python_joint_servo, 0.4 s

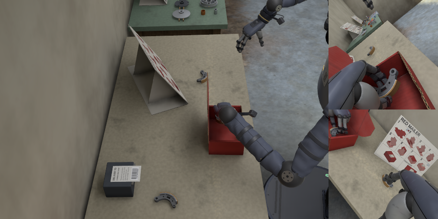R joints 37 95 -43 128 85 -46 7, 419 -329 203, 0 0 -100, 87 50 0, 96, tips 15 -12 123, 24 106 124, 6 106 125, -10 40 67, -21 39 59. L joints 26 27 -34 102 67 -68 -39, 485 48 65, 5 -20 -98, -25 95 -21, 23, tips 15 -28 124, 24 -67 125, 7 -65 125, -10 -43 56, -22 -42 51. Torso joints 697. Base. Camera 386 1219 1251, 22 -69 -69, -97 -25 -7
right.servo_j([0.643, 1.652, -0.750, 2.235, 1.488, -0.808, 0.120])
right.gripper.move(0.096)
right.move_thumb(0.015, -0.012, 0.123)
right.move_index(0.024, 0.106, 0.124)
right.move_middle(0.006, 0.106, 0.125)
right.move_ring(-0.010, 0.040, 0.067)
right.move_little(-0.021, 0.039, 0.059)
left.servo_j([0.460, 0.463, -0.593, 1.773, 1.176, -1.194, -0.676])
left.gripper.move(0.023)
left.move_thumb(0.015, -0.028, 0.124)
left.move_index(0.024, -0.067, 0.125)
left.move_middle(0.007, -0.065, 0.125)
left.move_ring(-0.010, -0.043, 0.056)
left.move_little(-0.022, -0.042, 0.051)
torso.move(0.697)
base.move(0.000, 0.000, 0.000)

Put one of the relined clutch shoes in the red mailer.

right.servo_j([0.643, 1.653, -0.750, 2.235, 1.488, -0.806, 0.120])
right.move_middle(0.007, 0.106, 0.125)
left.servo_j([0.424, 0.434, -0.621, 1.698, 1.153, -1.124, -0.746])
left.gripper.move(0.008)
left.move_thumb(0.018, -0.053, 0.115)
left.move_index(0.022, -0.055, 0.122)
left.move_middle(0.005, -0.051, 0.119)
left.move_ring(-0.011, -0.042, 0.056)
left.move_little(-0.021, -0.042, 0.051)
